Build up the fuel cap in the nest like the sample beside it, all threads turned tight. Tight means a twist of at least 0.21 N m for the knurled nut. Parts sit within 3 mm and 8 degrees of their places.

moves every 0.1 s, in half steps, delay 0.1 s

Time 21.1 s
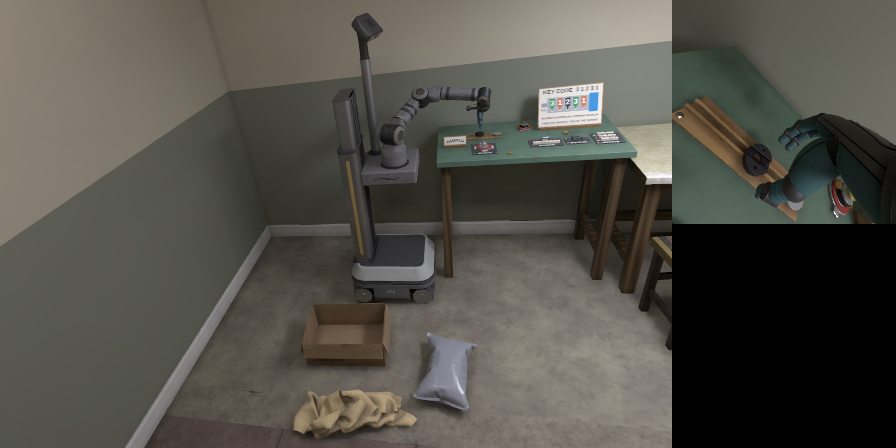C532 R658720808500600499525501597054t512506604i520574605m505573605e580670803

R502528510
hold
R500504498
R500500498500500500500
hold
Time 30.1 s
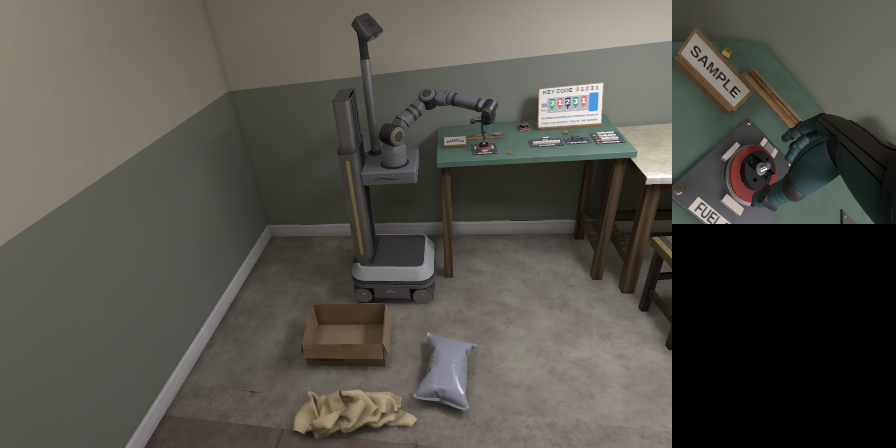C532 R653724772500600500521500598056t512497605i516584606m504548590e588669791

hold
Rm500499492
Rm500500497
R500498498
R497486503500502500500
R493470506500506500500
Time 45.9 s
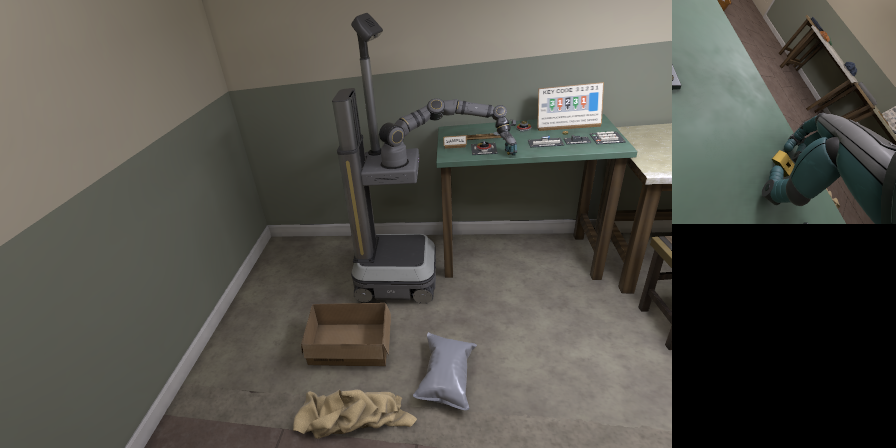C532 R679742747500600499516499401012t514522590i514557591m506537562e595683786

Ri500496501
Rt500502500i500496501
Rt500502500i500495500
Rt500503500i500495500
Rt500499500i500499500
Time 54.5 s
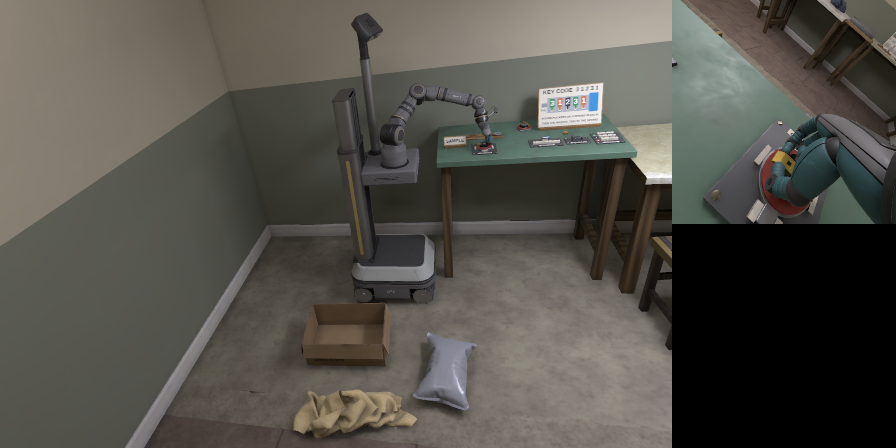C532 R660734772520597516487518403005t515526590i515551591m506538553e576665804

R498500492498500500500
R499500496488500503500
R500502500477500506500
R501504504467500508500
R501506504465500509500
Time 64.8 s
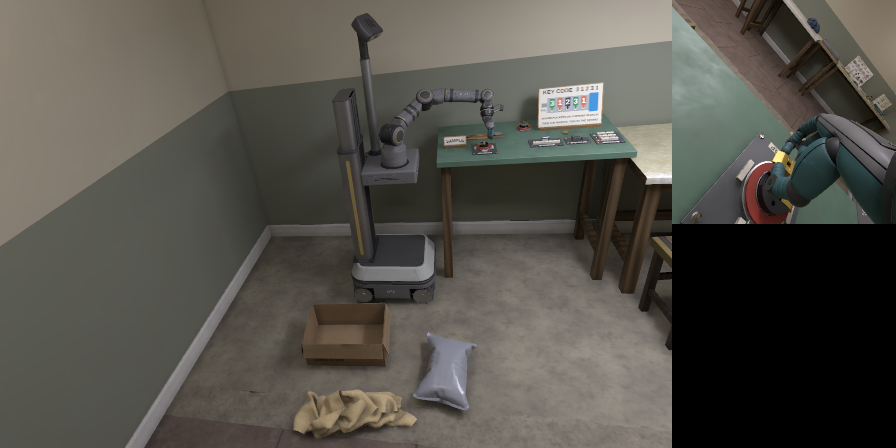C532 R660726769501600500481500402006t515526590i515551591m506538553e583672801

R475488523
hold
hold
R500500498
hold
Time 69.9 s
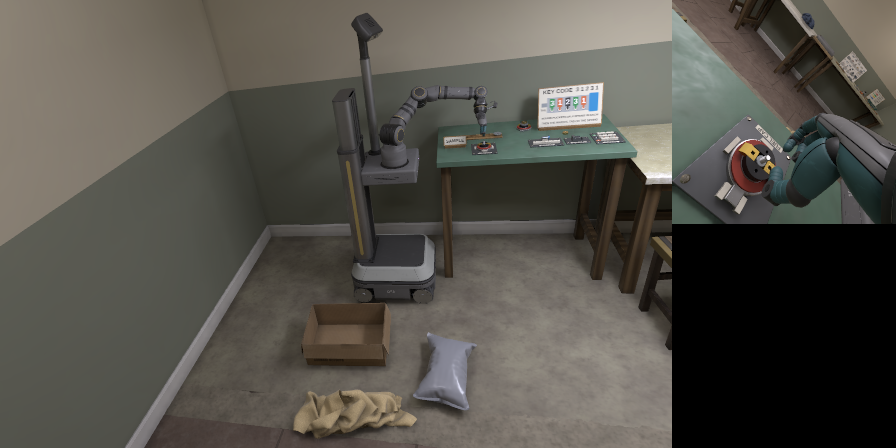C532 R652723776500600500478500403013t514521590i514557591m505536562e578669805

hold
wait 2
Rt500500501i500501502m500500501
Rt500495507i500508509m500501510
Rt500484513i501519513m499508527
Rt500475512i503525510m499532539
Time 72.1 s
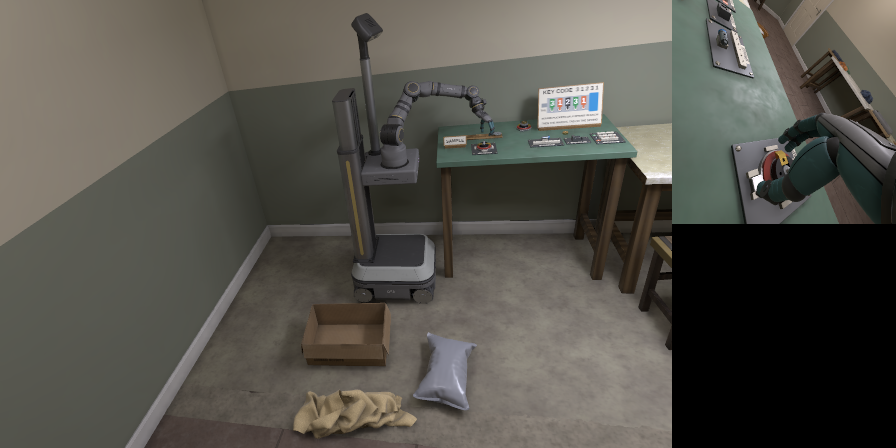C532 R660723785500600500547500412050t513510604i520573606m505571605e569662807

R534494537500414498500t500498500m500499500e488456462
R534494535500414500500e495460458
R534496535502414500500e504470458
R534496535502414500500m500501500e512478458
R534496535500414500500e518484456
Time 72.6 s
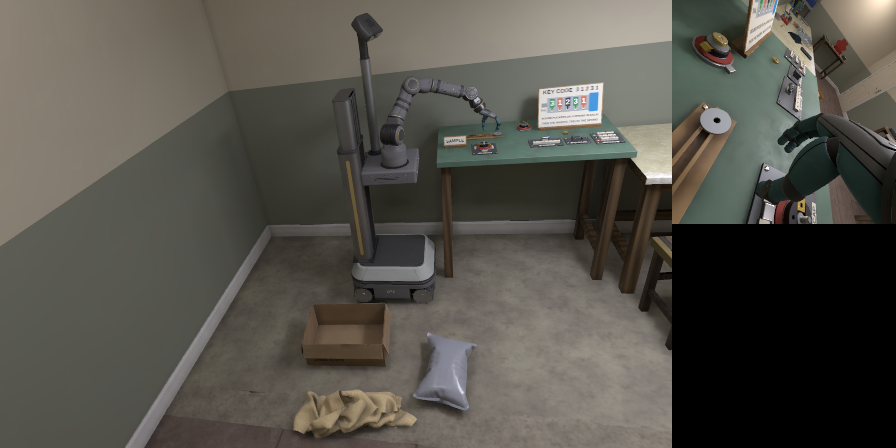C532 R667722793499600500590501457049t513508604i520571606m505570605e567653799

R534494535500414500500e527490454
R533494533500414500500e535498452
R534494535502414500500e542508454
R534494535502412500500e548522463
R536496534502412500500e556538475
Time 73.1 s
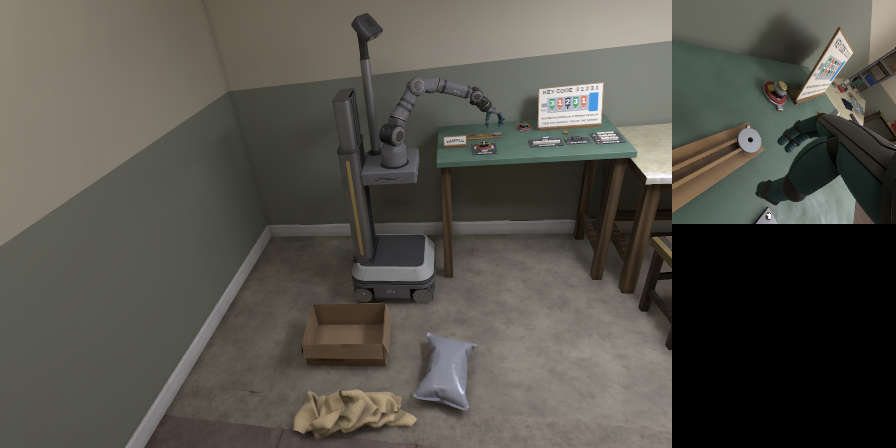C532 R674721801499600499598501518050t513508604i520571606m505571605e573652790

R534498535502412500500e561554482
R534506535502416500500e566570485
R528518530502426500500e565578487
R520534520502448500500e550568495
R509540510502470500500e530548503
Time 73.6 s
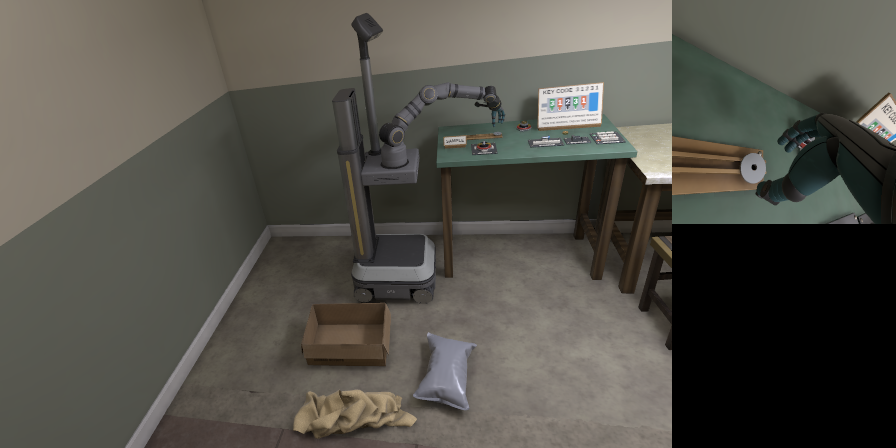C532 R681722808500600499571501570050t513508604i520571606m505571605e586663786

R503530503
R500516500
hold
hold
hold
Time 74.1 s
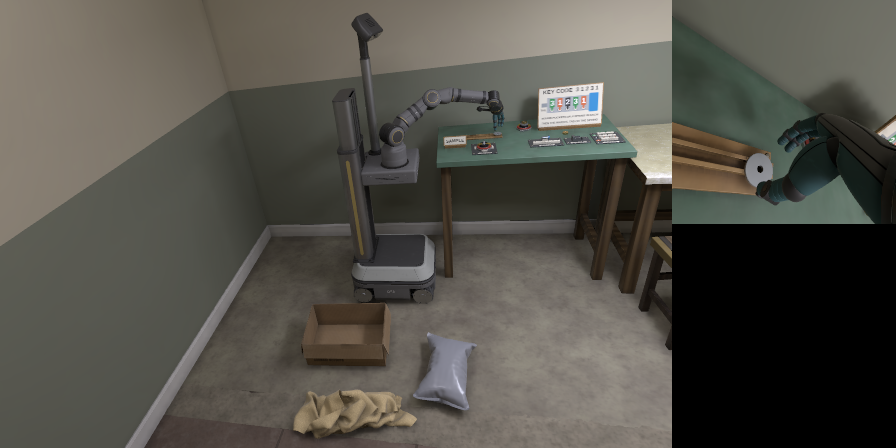C532 R682727809500600500565500576050t513508604i520571606m505571605e590670787

R500512498
R500526498e503514512
R500534498e503518514
R500534498e502518516
R500528498e503516512
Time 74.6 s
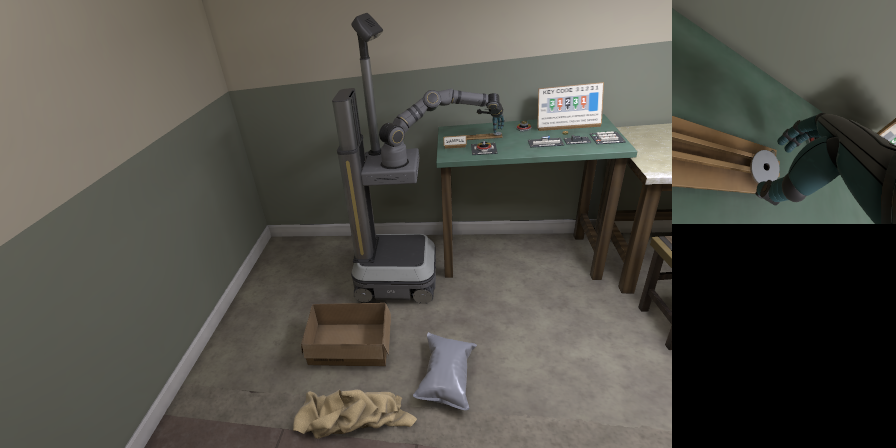C532 R682732809500600500565500576050t513508604i520571606m505571605e590671788

R500526498e502514510
R500518498
hold
hold
Rt500503500i500498500m500497500
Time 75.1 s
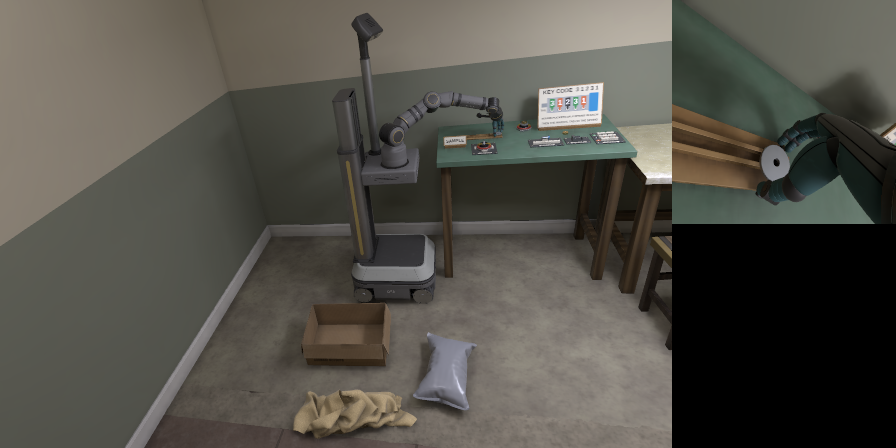C532 R682736809500600500565500576050t513508604i520571606m505571605e591674790

Rt500505500i500496500m500495500
Ri500496500
Rt500505500i500496500m500495500
Rt500504500i500495500m500495500
Rt500504500i500495500m500495500
Rt499499500i500494500m500501500
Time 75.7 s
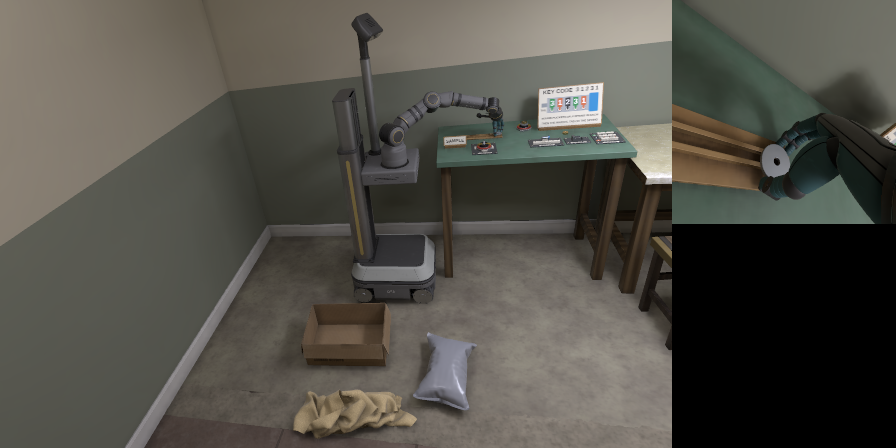C532 R682736809500600500565500576039t513514605i520566606m505565605e591674790

Rt500502500i500499500m500499500
Rt500507499i500498499m500497499
Rt501512498i500497499m500495499
Rt501510498
Rt501510499i499494499m500494499
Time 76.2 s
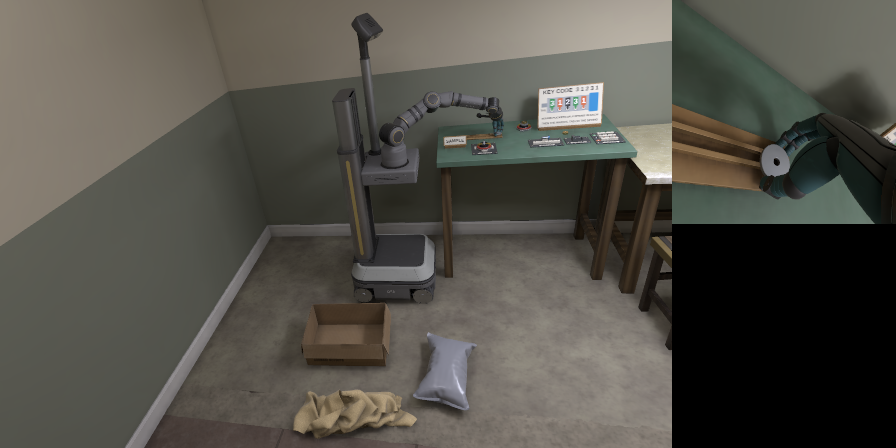C532 R682736809500600500565500576036t513515604i520564605m505564605e591674790

Rt501509499
hold
hold
R497480495
R491462488e490488511
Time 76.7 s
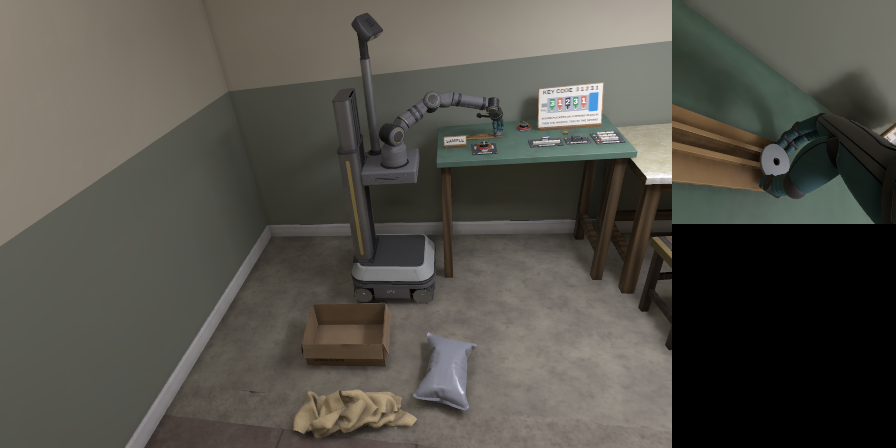C532 R682736809500600500565500576035t513515605i520564605m505563605e591674790

R472450464e474472521
R451450438t500507499i500496500m500497499e462460528
R429454411e454440520
R417462395t500508499i500495500
R409468387t500509499m500496499
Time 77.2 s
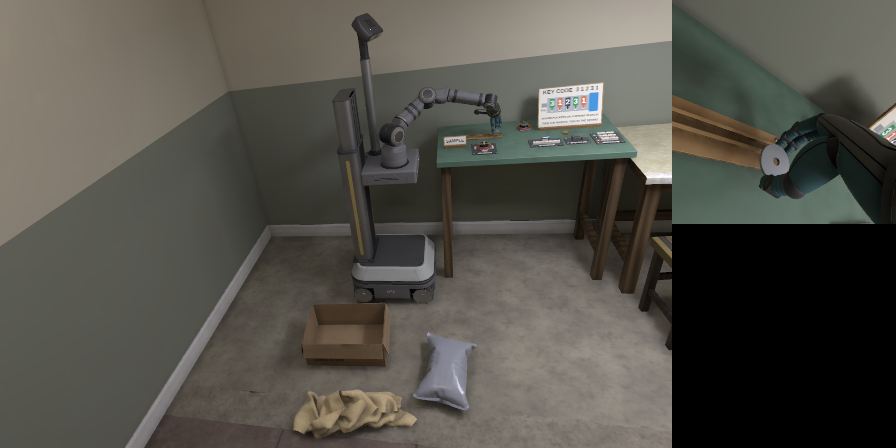C532 R675728800500600500565500576036t513515605i520564606m505563605e585667793

R408474385t500510498i499494499m500495499
R412480391
R421490403t501510498
R443510430
R467526459
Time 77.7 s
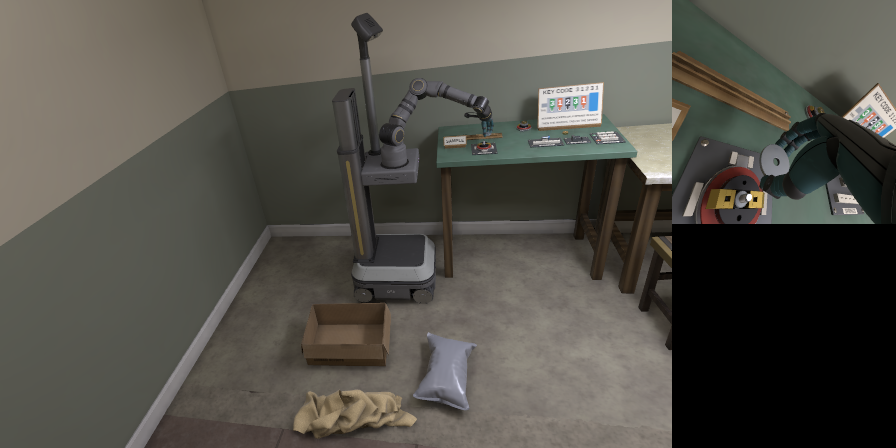C532 R658722777501600500565499576035t513515604i520563606m505563605e576654790

R487526483t501508499i499496499m500496499
Rt501507499m500497499
hold
Rt500507499
hold
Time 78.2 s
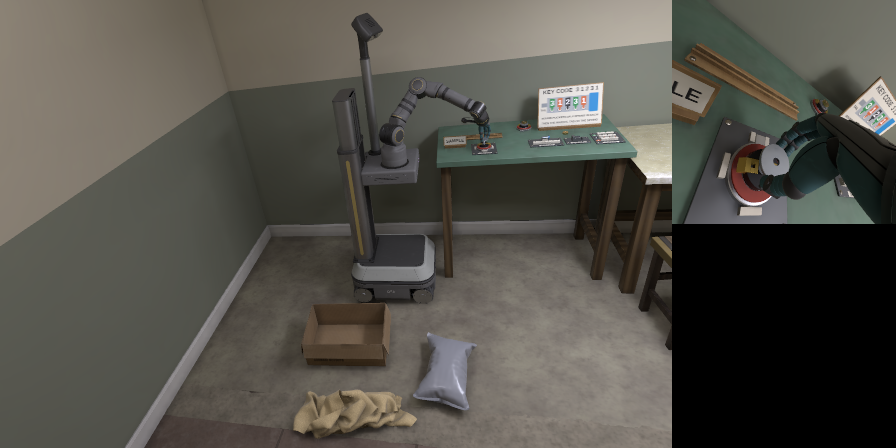C532 R653726772500600500565500576036t514515604i520564605m505563605e576653789

hold
R500504498
R500508498
R500512498
R500512498
hold
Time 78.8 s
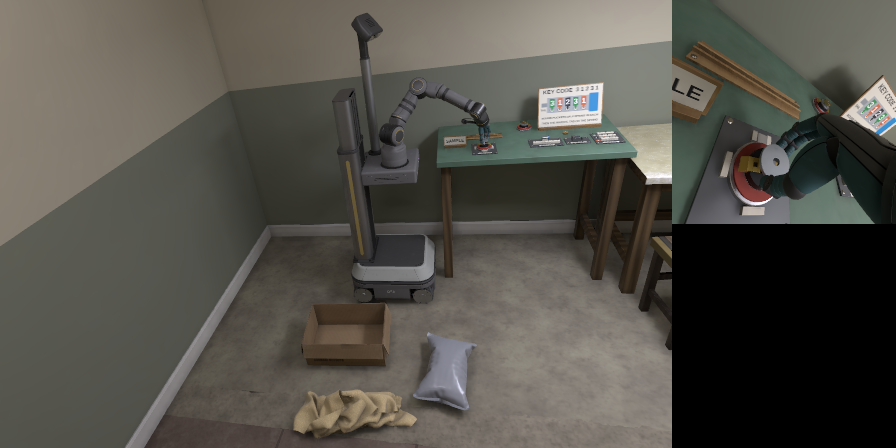C532 R653728772500600500565500576036t514515604i520564605m505563605e576654789

hold
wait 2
R501502498
R501506498
R500510498
R500512498
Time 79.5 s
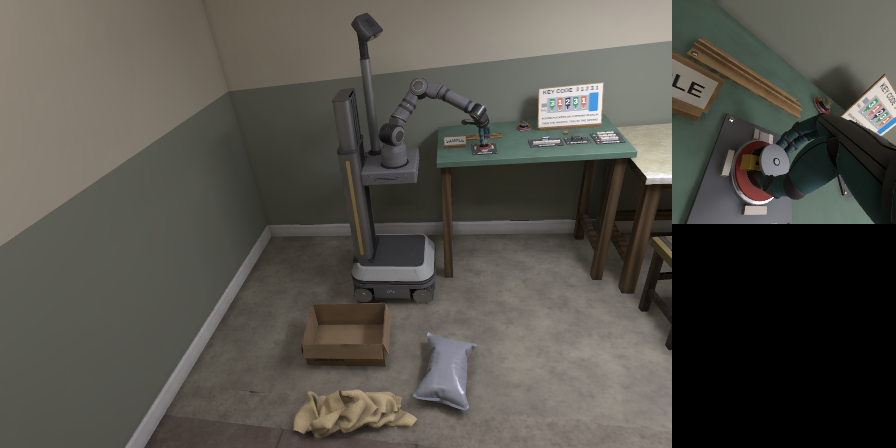C532 R653729772500600500565500576036t513515604i520564605m505563605e577654789

hold
Rt500505500i500497500m500498500
Rt500502500i500499500m500499500
Rt500499500i500501500m500501500
Ri500502500m500502500
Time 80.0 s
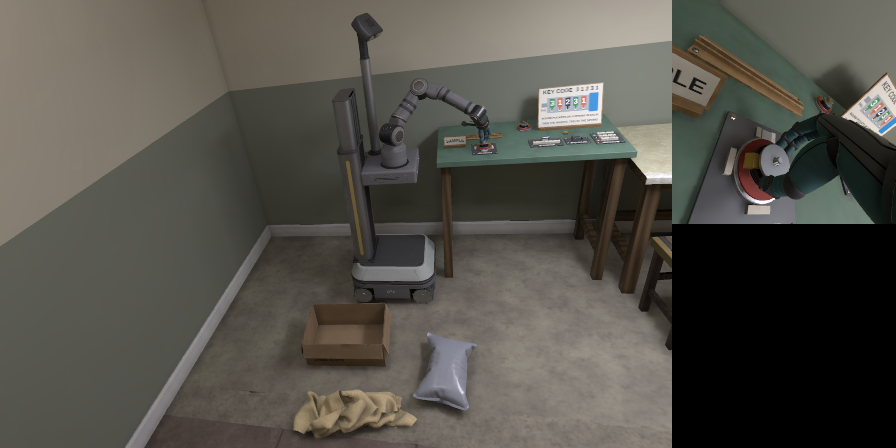C532 R653730772500600500565500576037t513514605i520564605m505563605e577655789

Rt500498500i500502500m500503500
Rt500498500i500503500m500503500
Rt500495500i500505500m500506500
Rt500496500i500504500m500507501
Rm500504501
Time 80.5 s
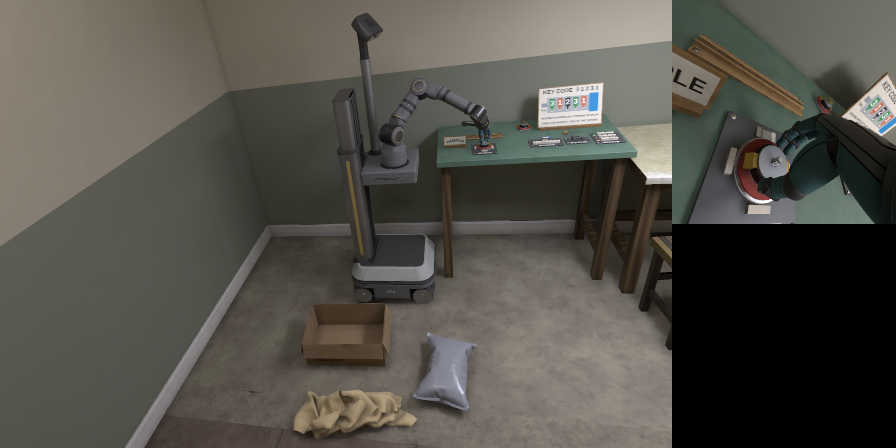C532 R653730772500600500565500576043t513511605i520568605m506567605e577655789

Rm500501500
R500496500
R500480500t499500500
R500460498
R497436497500502500500
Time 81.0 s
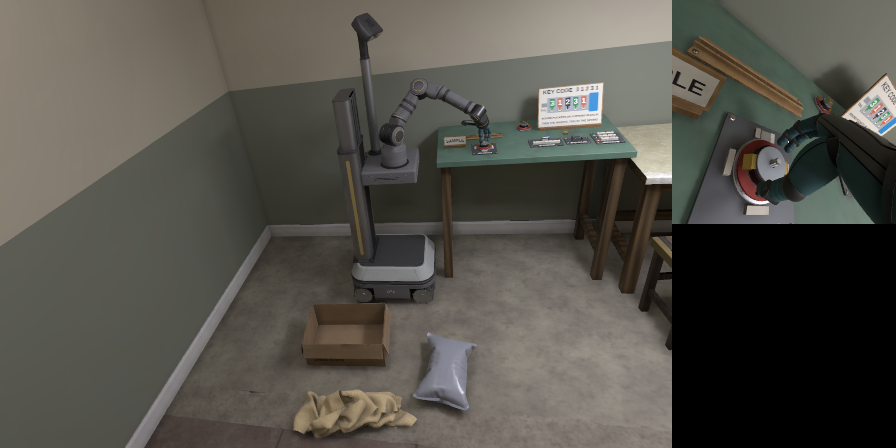C532 R653729772500600500565500576049t513508605i520570605m506570605e577654789

R491422496500506500500
R477412491500518500500
R461406485500532500500
R443404480500546500500
R431404474502554500500
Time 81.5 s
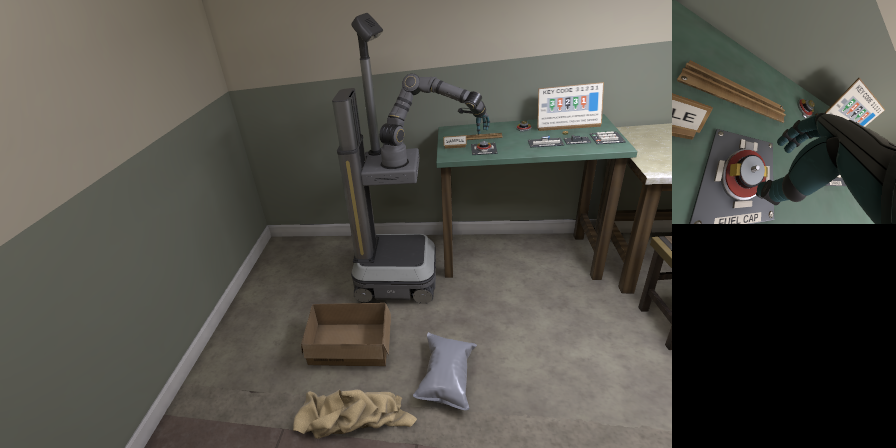C532 R650714771500600499571500570049t512508605i520570605m506570605e568647789

R425406472502558501500e387468525
R424408470502560501500e404498554
R429410473500558502500e428522574
R434414476500552500500e448534578
R448430482500542500500
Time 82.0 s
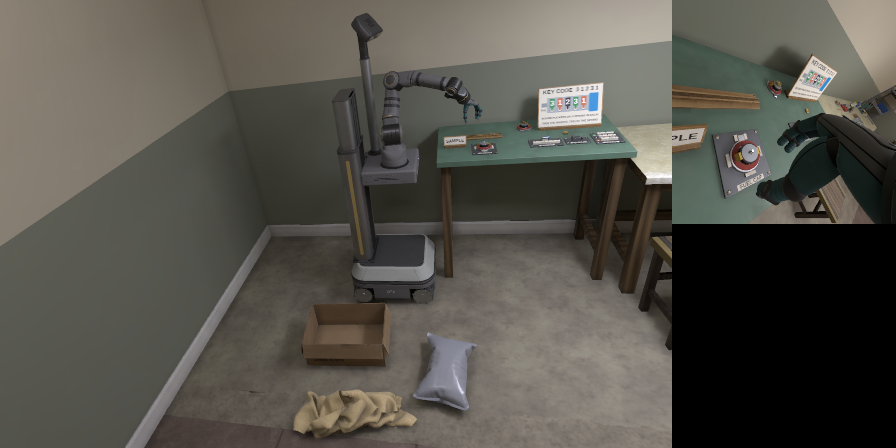C532 R634692765500600500595500531049t512508605i520570605m506570605e547642795

R462448487500530500500
R480472493
hold
R499496496
hold
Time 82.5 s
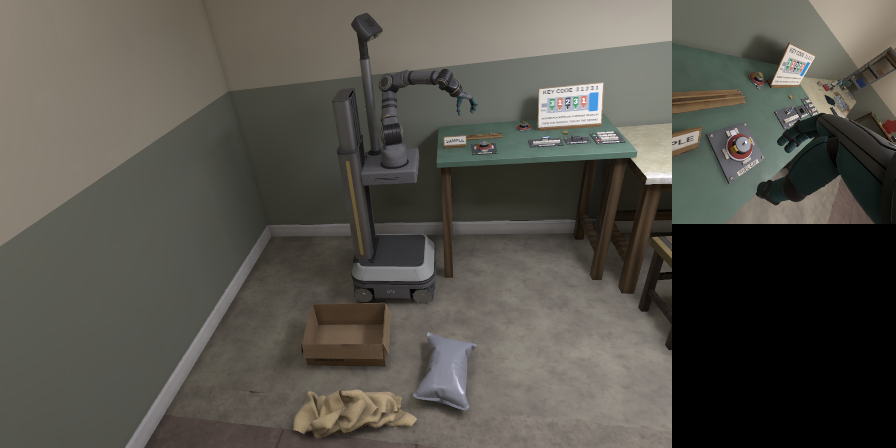C532 R628684763500600501599499515049t512508605i520570605m506570605e542647804

hold
hold
R502500500500502500500
B499500499
B493500493
R500500498 B481501480
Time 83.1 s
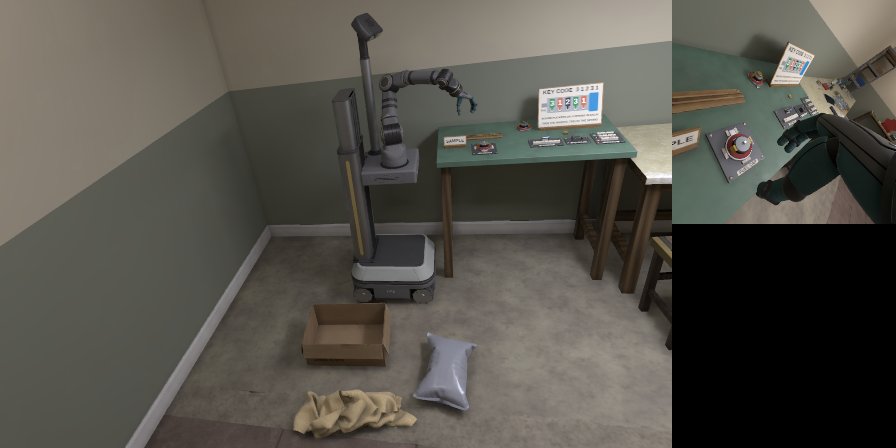C532 R628684763500600500599500514049t512508605i520570605m506570605e542647804

B467502465
B455503452
B446504443
B439505436
B436506433
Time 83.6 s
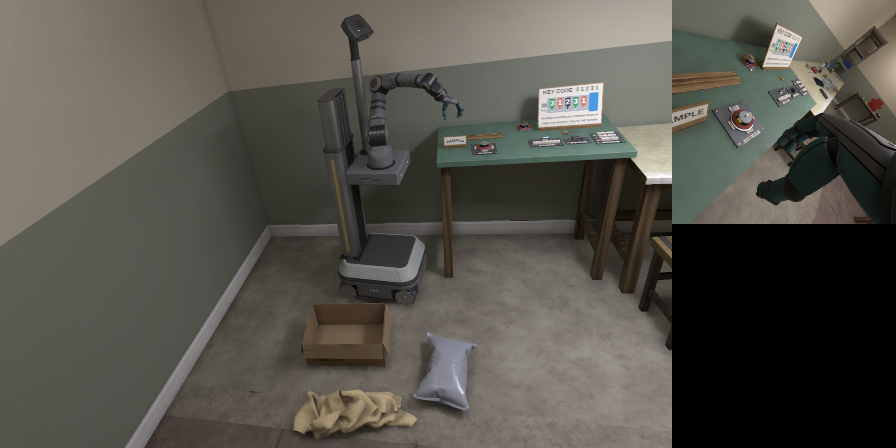C532 R605684752500600500600500498049t512508605i520570605m506570605e529647807

B437506433
B442506437
B449504445
B458503456
B470502469
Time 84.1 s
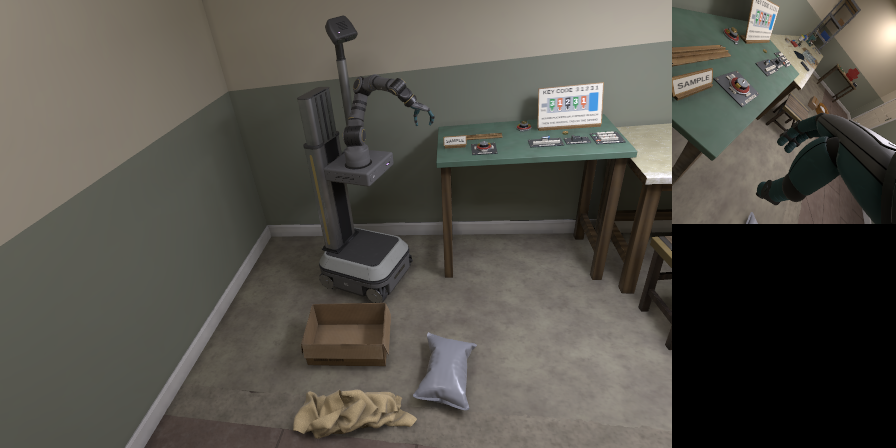C532 R571684745501600500597499476049t512508605i520570605m506570605e508647815

B485501483
B494499491
B493494487
B484488474
B475482459
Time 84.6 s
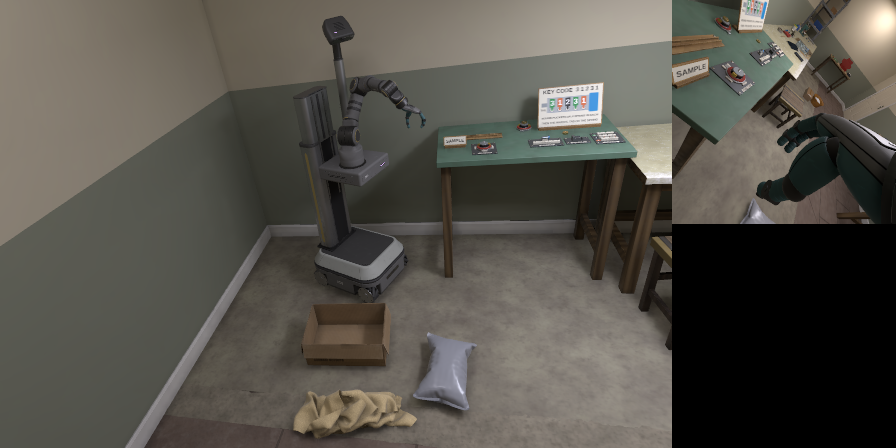C532 R563684742500600500595500470049t512508605i520570605m506570605e502647817

B468478447
R498498499 B462475437
B457473430
B454471425
B453470423
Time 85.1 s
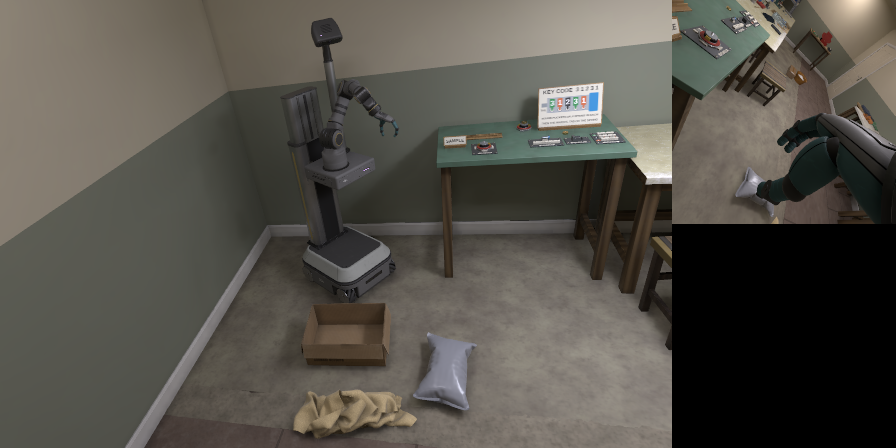C532 R530684727500600500588500452049t512508605i520570605m506570605e486647812

B454470424
B456472428
B461474435
B466478444
B473482455
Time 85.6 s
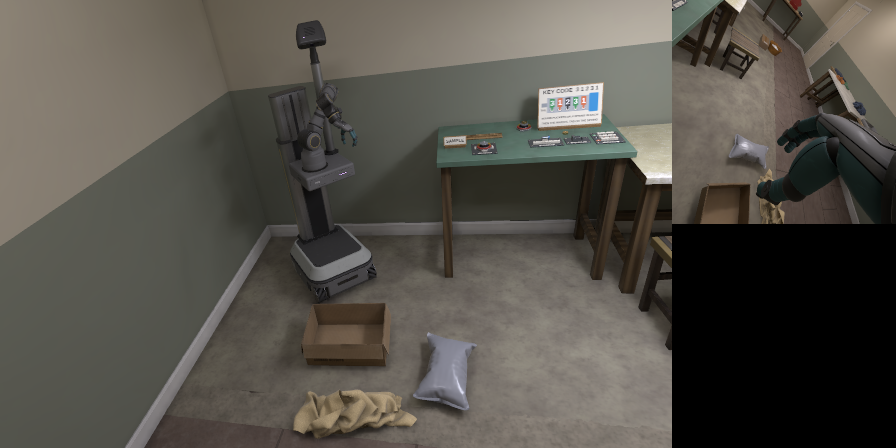C532 R482684717501600500572499430049t512508605i520570605m506570605e462647810

B481487467
B489492481
B496495491
B498492488
B497483475
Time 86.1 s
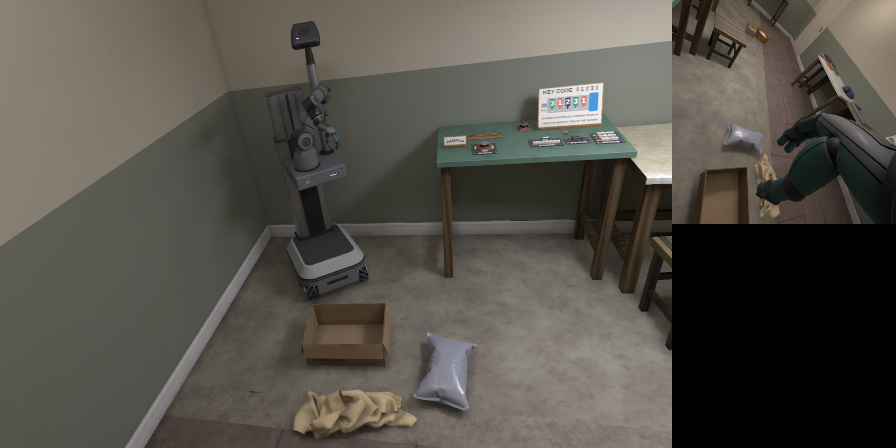C532 R463684716501600500564500423049t512508605i520570605m506570605e453647811

B494472460
B492462448
B490455438
B488451430
B486448425
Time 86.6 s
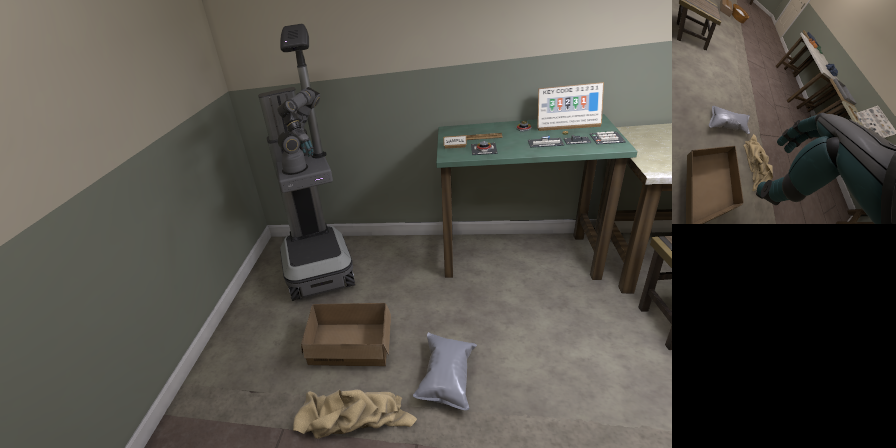C532 R433684708500600500552500414049t512508605i520570605m506570605e437647803

B486447423
B487448425
B488451430
B489456438
B491463447
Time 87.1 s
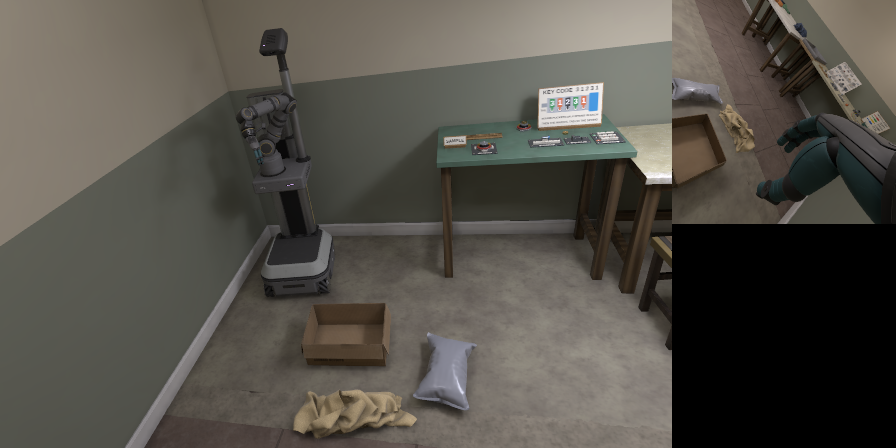C532 R372684705501600500524500403049t512508605i520570605m506570605e407647796

B494472459
B496482473
B498492488
hold
hold
